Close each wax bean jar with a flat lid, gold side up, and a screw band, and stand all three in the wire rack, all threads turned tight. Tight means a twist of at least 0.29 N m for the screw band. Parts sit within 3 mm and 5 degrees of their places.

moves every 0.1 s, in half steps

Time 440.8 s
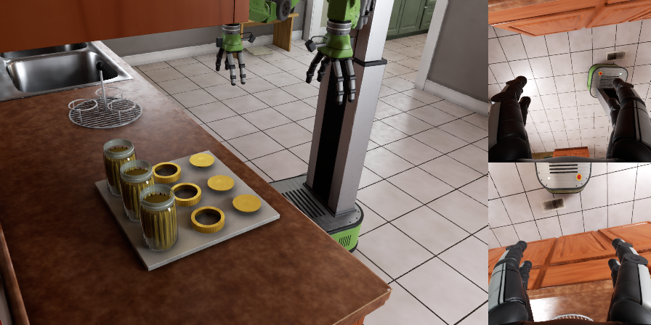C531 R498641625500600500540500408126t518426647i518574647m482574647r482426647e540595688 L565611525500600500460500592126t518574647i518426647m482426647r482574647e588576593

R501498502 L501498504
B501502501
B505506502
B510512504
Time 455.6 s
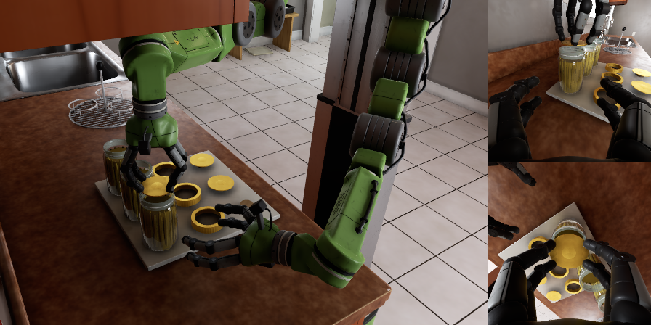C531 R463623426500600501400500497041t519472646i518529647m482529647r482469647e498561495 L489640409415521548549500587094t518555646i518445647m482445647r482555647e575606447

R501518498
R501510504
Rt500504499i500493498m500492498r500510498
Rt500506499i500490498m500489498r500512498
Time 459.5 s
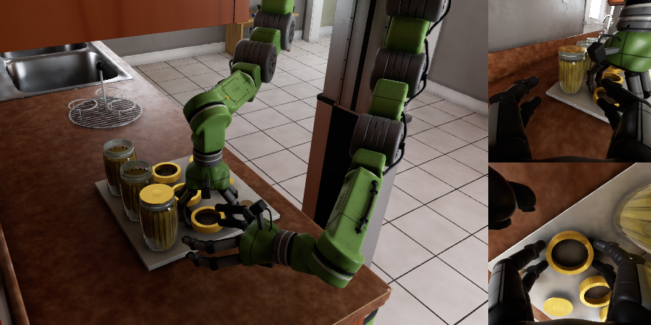C531 R488656441500600501400500496068t519458647i518542647m482543647r482457647e513590514 L489639410415521548549500587094t518555646i518445647m482445647r482555647e575607447

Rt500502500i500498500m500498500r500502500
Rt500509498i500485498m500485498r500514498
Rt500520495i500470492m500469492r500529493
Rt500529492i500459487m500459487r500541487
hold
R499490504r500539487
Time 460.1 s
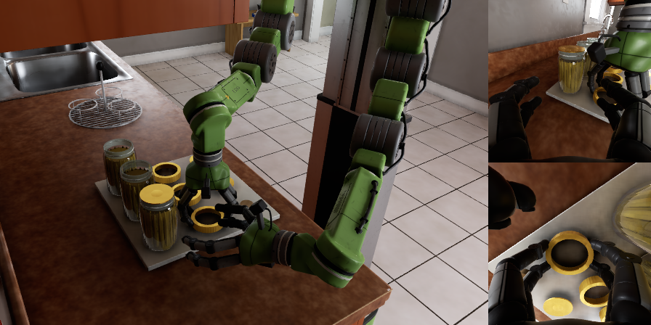C531 R488655441500600501400500496058t520463646i518538646m482538646r482462646e513590514 L489639410415521548549500587094t518555646i518445647m482445647r482555647e575607447

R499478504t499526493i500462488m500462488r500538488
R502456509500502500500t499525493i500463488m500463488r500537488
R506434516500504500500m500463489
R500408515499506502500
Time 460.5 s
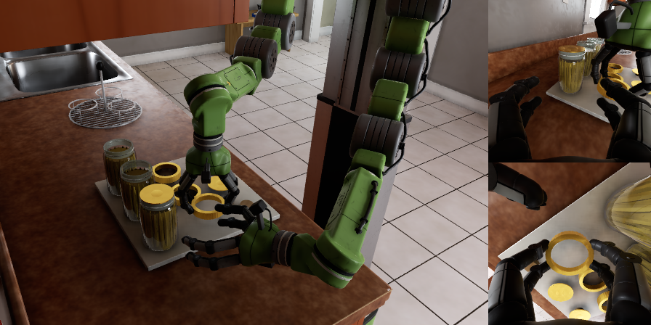C531 R488645442500600500400500498058t520463646i518538646m482537646r482463646e514588515 L489639409415521548549500587094t518555646i518445647m482445647r482555647e575607447

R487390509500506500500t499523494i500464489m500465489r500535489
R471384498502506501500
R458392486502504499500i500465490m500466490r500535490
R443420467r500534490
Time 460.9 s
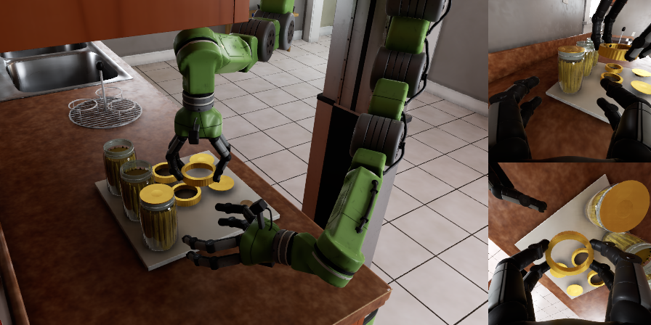C531 R482623440500600500400500502058t520463646i518538646m482537646r482463646e511576512 L490639410415521548549500587094t518555646i518445647m482445647r482555647e575607447

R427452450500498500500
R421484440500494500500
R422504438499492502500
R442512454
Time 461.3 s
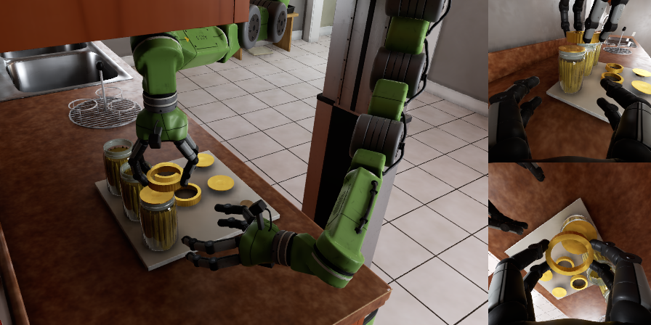C531 R466621428500600502400500498058t520463646i518538646m482537646r482463646e501564498 L489640409415521548549500587094t518555646i518445647m482445647r482555647e575607448

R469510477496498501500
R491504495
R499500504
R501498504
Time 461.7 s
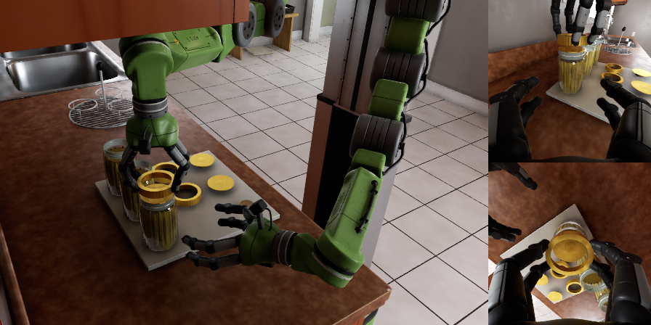C531 R464622426500600500400500498058t520463646i518538646m482537646r482463646e498562496 L490639410415521548549500587094t518555646i518445647m482445647r482555647e575607448

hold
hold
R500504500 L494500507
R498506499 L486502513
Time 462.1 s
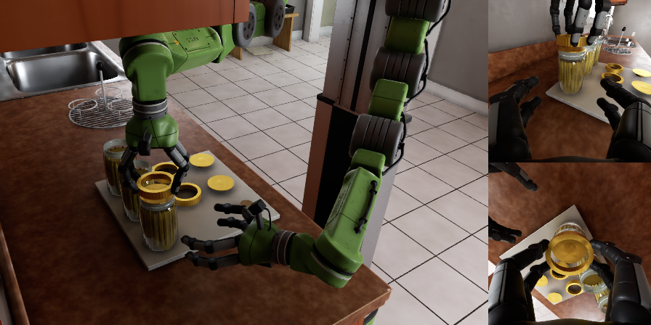C531 R464623425500600500400500497058t520463646i518538646m482537646r482463646e498562495 L489640410415521548549500587094t518555646i518445647m482445647r482555647e575607448

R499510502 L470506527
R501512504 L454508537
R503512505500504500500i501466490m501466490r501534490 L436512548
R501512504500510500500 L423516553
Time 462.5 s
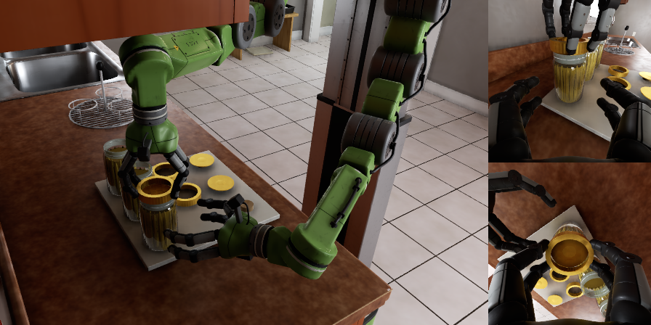C531 R463625425500600500400500499058t520463646i518538646m482537646r482463646e498563495 L478642418415521548549500587094t518555646i518445647m482445647r482555647e572608450

R501510504500522500500t498522495i501466490m501466490r501534490 L423516551
R501508504500534500500i501466490m501466491r501534490 L434514541
R501506504500540500500i501466490m501466490r501534490 L454512531
R501502504500540500500t499523494i501465490m501466490r501534490 L469506520
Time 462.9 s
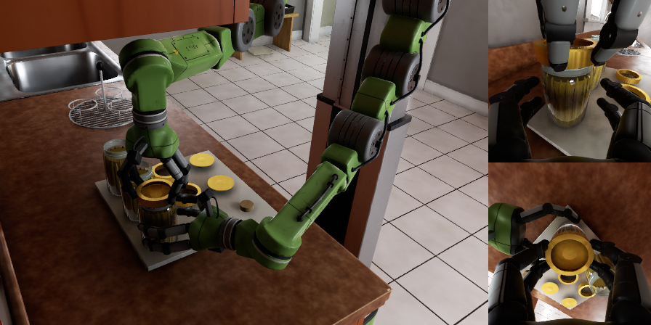C531 R463627425500600501403500523058t519463646i518537646m482537646r482463646e498565495 L466645425415521548549500587094t518555646i518445647m482445647r482555647e566607452

R502502507500528500500i501465490m501466490r501535490 L486502513
R502502507i501465490m501466490r501535490
R502502507498504499500i501465489m501466490r501535489
Ri502465489m502466490r502535489
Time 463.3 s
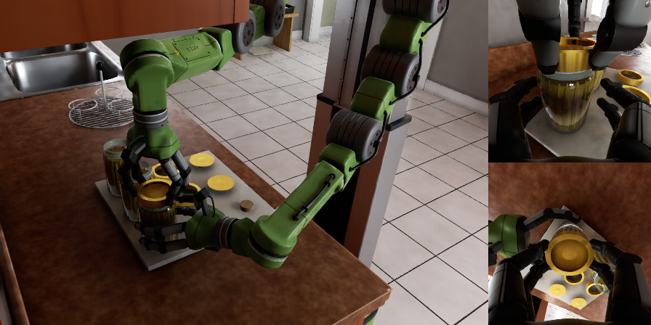C531 R463627425499600500405499532058t520463646i518537646m482537646r482463646e498566495 L464645426415521548549500587094t518555646i518445647m482445647r482555647e565607452

Ri502465489m502466490r502535489
Ri502465490m502466490r502535490 Lt500496501i500501500m500501500r500499500
R502502507500516500500i502465490m502466490r502535490 Lt500490501i500506500m500506500r500493500
R502502507500540500500i502465490m502466490r502535490 Lt500486500i500511500m500511500r500489500
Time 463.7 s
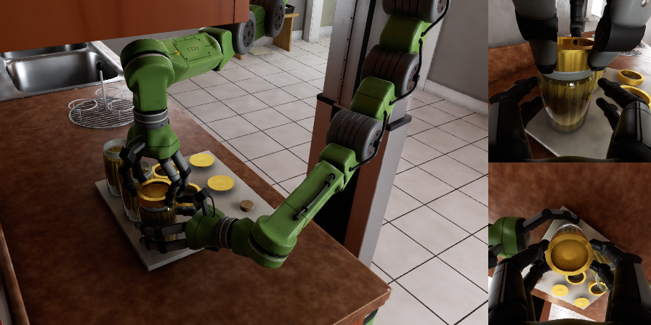C531 R463627425499600500408499539058t520463646i518537646m482537646r482463646e498566495 L464645425415521548549500587085t518549647i518448647m482448647r482552647e565607452

R500504506501572498500i502465489m502466490r502535489 Lt500491500i500511500m500511500r500489500
R500504506501598498500i502465489m502466490r502534489 Li500511500m500511500r500488500
R501502504500612500500i502465490m502466490r502535489 Lt500498500i500499500m500499500r500489500
R503502505498616499500i502466490m502466490r502535489 L501498504t500497500r500495500
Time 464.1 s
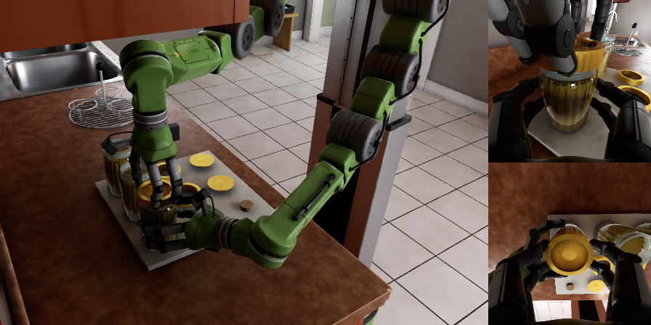C531 R463627425500600501454499589058t520463646i518537646m482537646r482463646e497568494 L464645425415521548549500587073t518542647i518452647m482452647r482541647e565607452

R502502507498616499500i502465490m502466490r502535489 Lt500495500r500501500
R500502506500616500500i502465490m502466490r502535490 Lr500501500
R501504504500616500500i502465490m502466490r502535489 Lt500493499i500512500m500512500r500488499
R501504504500616500500i502465490m502466490r502535489 Lt500482496i500529496m500529496r500472494
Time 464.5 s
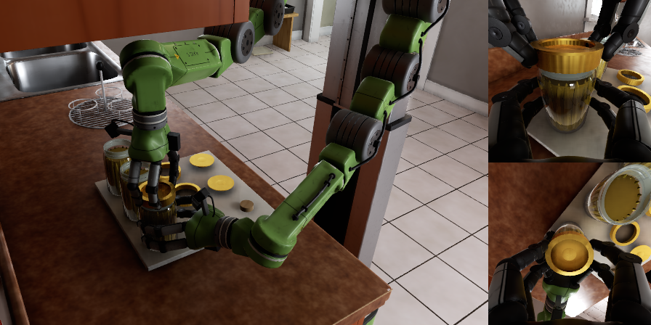C531 R463627425500600500534500594058t520463646i518537646m482537646r482463646e497571494 L464645426415521548549500587070t518539647i518453647m482453647r482539647e565607452

R503502505500616500500i502465490m502466490r502535489 Lt500472492i500543490m500544490r500459487
R503502505500616500500i502465490m502466490r502535489 Lt500472492i500543489m500543489r500459486
R503502505500614500500i502465490m502466490r502535489 Lt500472492i500542490
R503502505500614500500i502465490m502466490r502535489 Lm500542490
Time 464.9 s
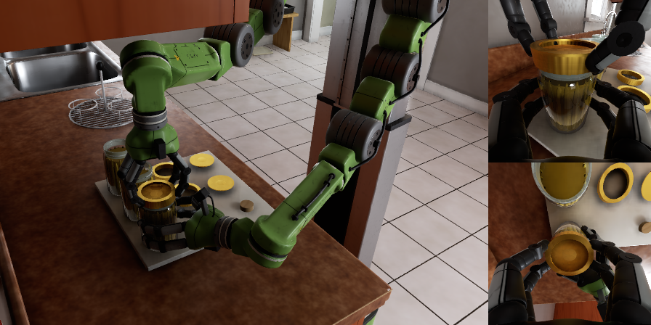C531 R463628425501600500592500539058t520463646i518537646m482537646r482462646e497573494 L464645426415521548549500587068t518538646i518454647m482454647r482538646e565607452

R501502504500616500500i502465490m502466490r502535489
R501502504500616500500i502465490m502466490r502535489
R502502507500616500500i502465490m502466490r502535489
R502502507500614500500t498523494i502465490m502466490r502535489
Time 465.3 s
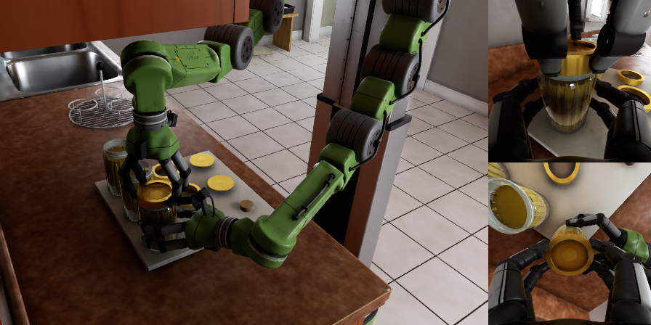C531 R463628425500600499591499459058t520463646i518537646m482537646r482462646e497575495 L464645426415521548549500587068t518538646i518454647m482454647r482538646e565607452

R501502504500616500500i502465490m502466490r502535489
R501502504502616501500i502465490m502466490r502535489
R503502505502616501500i502465490m502466490r502535489
R503502505500614500500i502465490m502466490r502535489
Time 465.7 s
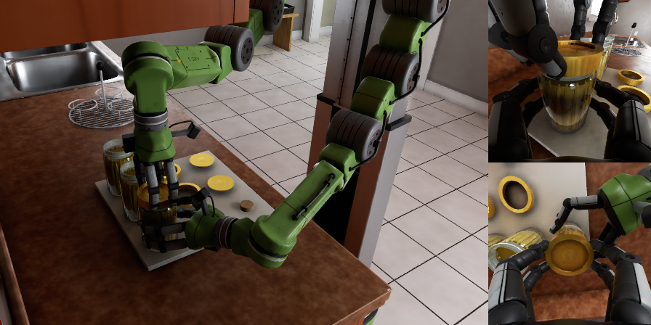C531 R463628425500600500532500405058t519463646i518537646m482537646r482463646e497576494 L464645426415521548549500587068t518538646i518454647m482454647r482538646e565607452

R501502504500616500500i502465490m502466490r502535489
R500502506500616500500i502465490m502466490r502535489
R500502506500616500500i502465490m502466490r502535489
R503502505501614498500i502465490m502465490r502535489
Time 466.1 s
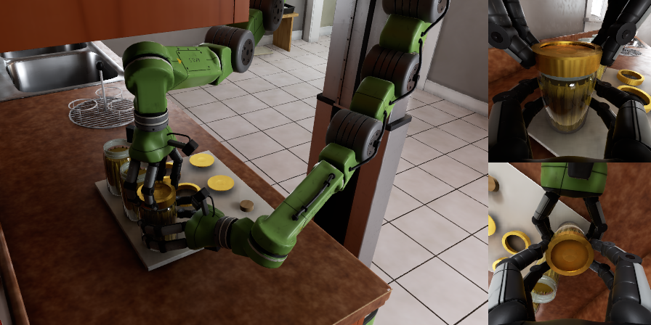C531 R463628425499600500453499412058t519463646i518537646m482537646r482463646e498577494 L464645426415521548549500587068t518538646i518454647m482454647r482538646e565607452

R501502504501596498500i502465490m502466490r502535489
R500502506500572500500i502465490m502466490r502535489
R502502507500542500500i502465490m502466490r502535489
R503502505500518500500i502465490m502466490r502535489
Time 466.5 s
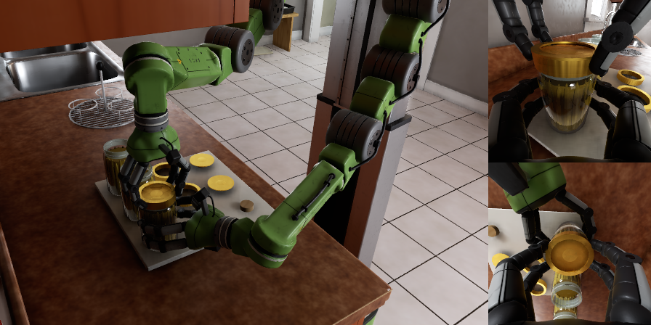C531 R463628425499600500419499441058t519463646i518537646m482537646r482463646e498577494 L464645426415521548549500587068t518538646i518454647m482454647r482538646e565607452

Ri502465490m502465490r502535489
Ri502465490m502466490r502535489
Rt499520496i502470492m502470493r502530492
R500500506t500508499i501487498m501487498r501513498
Rt500499500i500500501m500500501r500500501
R501498504501496498500t500499500i500501500m500501500r500499500
R503498505501492498500t499498500i500501500m500501500r500499500
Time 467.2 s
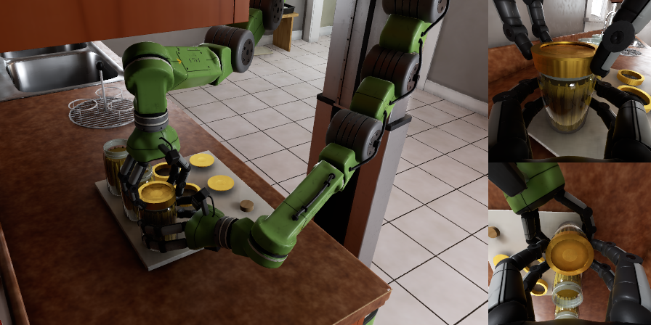C531 R463628425499600500419500441062t519461646i518540647m482539647r482461647e497576494 L464645426415521548549500587068t518538646i518454647m482454647r482538646e565607452

R501500504500476500500t500498500i500501500m500501500r500498500
R501498504500456500500t500496500i500503500m500503500r500496500
R501498504500428500500t500494500i500505500m500506500r500495500
R501496504500404500500i500505500
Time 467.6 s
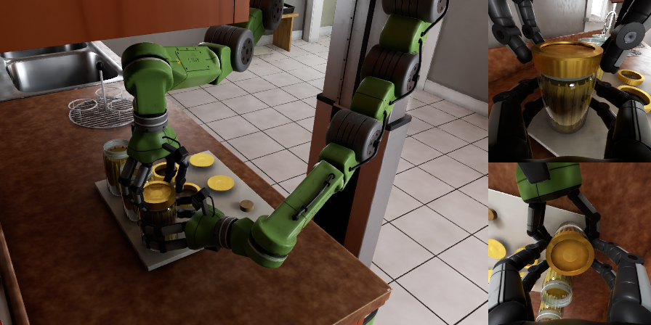C531 R463628425500600500440500420069t519457646i518543647m482543647r482458647e497576494 L464645426415521548549500587068t518538646i518454647m482454647r482538646e565607452

R503498505500392500500t499498500i500503500m500503500
R501498504500388500500i500501500
R501500504500388500500
R501496504498388499500
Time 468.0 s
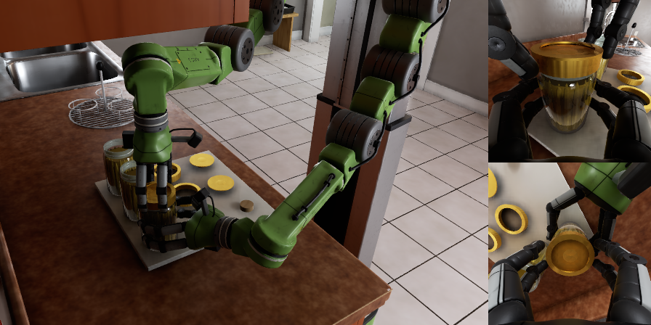C531 R463628425499600500514500401075t518455646i518546647m482546647r482455647e497576494 L464645426415521548549500587068t518538646i518454647m482454647r482538646e565607452

R503498505500388500500
R501498504500388500500
R501496504500388500500
R501498504500390500500
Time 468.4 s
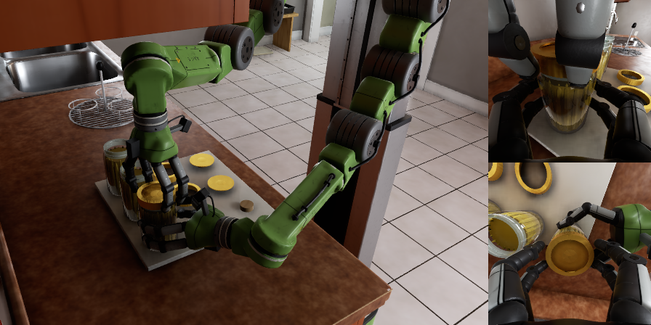C531 R463628425500600500581500441074t518455646i518546647m482546647r482455647e497575495 L464645426415521548549500587068t518538646i518454647m482454647r482538646e565607452

R501498504500390500500
R501500504500390500500
R501498504500406500500
R501498504500428500500
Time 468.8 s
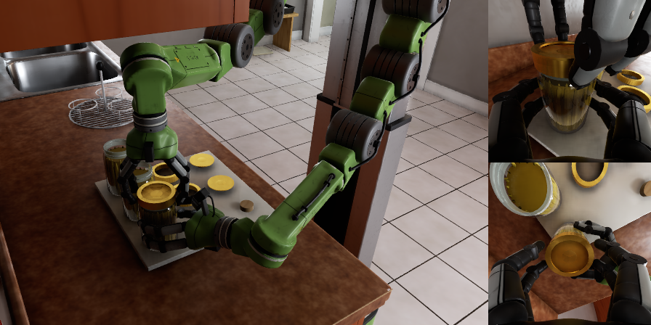C531 R463628425500600500599500512074t518455646i518546647m482546647r482455646e497573495 L464645426415521548549500587068t518538646i518454647m482454647r482538646e565607452

R501498504500458500500
hold
hold
hold
hold
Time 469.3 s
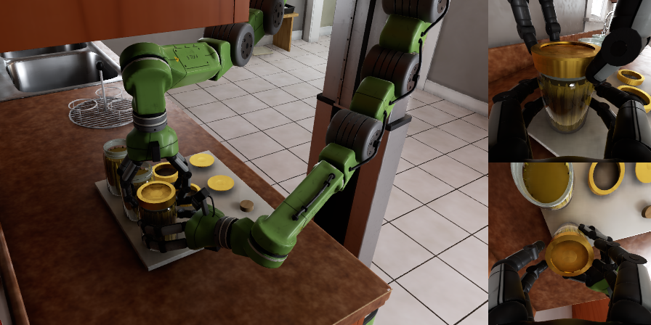C531 R463628425500600500595499530074t518455646i518546647m482546647r482455647e497573495 L464645426415521548549500587068t518538646i518454647m482454647r482538646e565607452

R503496505
hold
hold
hold
Rt500505500i500495500m500495500r500505500
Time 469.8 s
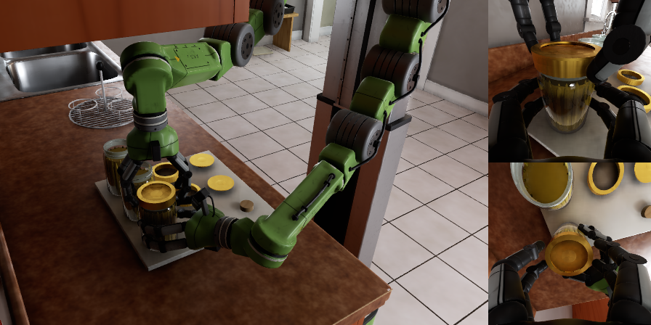C531 R463628425500600500595500530074t518455646i518546647m482546647r482455647e497573495 L464645426415521548549500587068t518538646i518454647m482454647r482538646e565607452

Rt500510500i500490500m500490500r500510500
Rt500507500i500492500m500492500r500507500
Rt500506499i500491499m500491499r500510499
Rt500516497i500478495m500477495r500525495
Rt500526493i500464489m500462489r500539488
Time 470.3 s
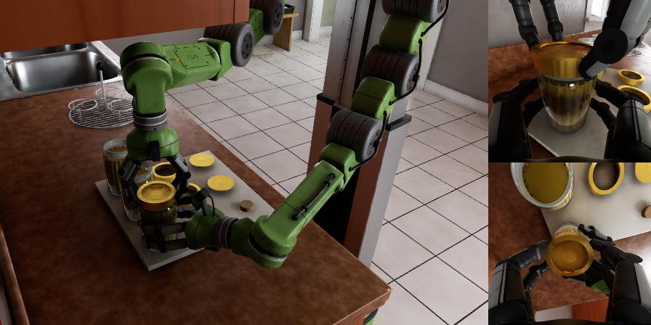C531 R463628425500600500595500530059t518462646i518537646m482538646r482461646e497573495 L464645426415521548549500587068t518538646i518454647m482454647r482538646e565607452

R503498505500508500500t500527493i500463488m500461488r500541487
R503498505500528500500
R503498505500554500500i500464489
R503498505500582500500
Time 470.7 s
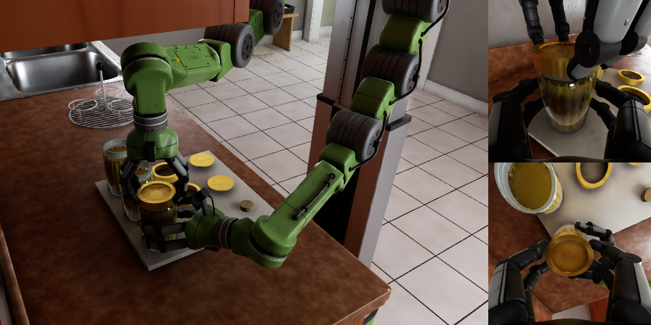C531 R463628425500600500600500504058t519463646i518537646m482538646r482462646e497574495 L464645426415521548549500587068t518538646i518454647m482454647r482538646e565607452

R503498505500602500500
R501498504500610500500
R501498504500610500500
R500498506500610500500
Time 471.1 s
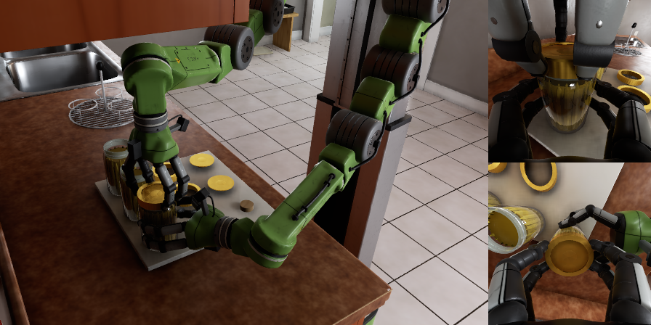C531 R464629425500600500574500433058t519463646i518537646m482538646r482462646e497575495 L464645426415521548549500587068t518538646i518454647m482454647r482538646e565607452

R500498506500610500500i500465490m500463489r500539488
R500498506500610500500
R500500506500610500500
R500500506500612500500t500524494m500464489r500537488
